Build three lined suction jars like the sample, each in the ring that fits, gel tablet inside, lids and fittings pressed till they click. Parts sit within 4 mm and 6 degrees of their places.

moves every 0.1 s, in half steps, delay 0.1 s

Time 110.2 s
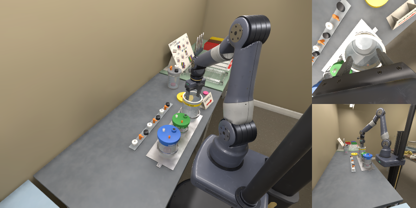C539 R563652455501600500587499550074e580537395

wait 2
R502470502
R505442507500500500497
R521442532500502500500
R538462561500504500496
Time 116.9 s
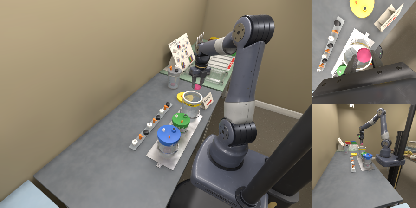C539 R568638463501600500594499534043e583537394

R473526459
R487530481500502502500
R497524495
R500514500
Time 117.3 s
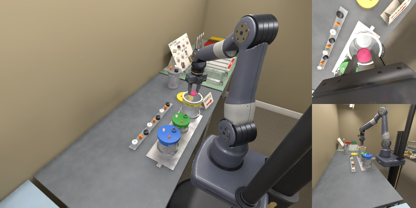C539 R563643455501600500594499534043e582535389

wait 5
R502500500
hold
R502500500
hold
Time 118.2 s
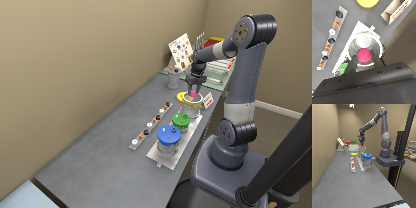C539 R563644455500600500594500534043e582536390

hold
R504512501
R506528501
R504556503
R502582500
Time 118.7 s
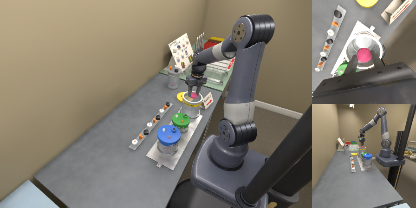C539 R564648456500600500594500534043e582536392

R500592500
R500584500
R500556500
R500530498
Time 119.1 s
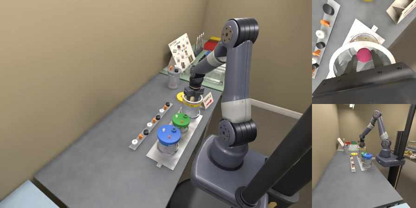C539 R564667456501600499594500534043e578541405

R500512498
R500504500500500500506
hold
hold
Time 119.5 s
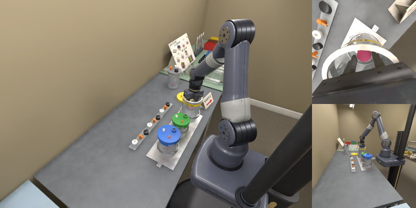C539 R563670456500600499594500534049e577543408

hold
hold
hold
R500468498
R500432498
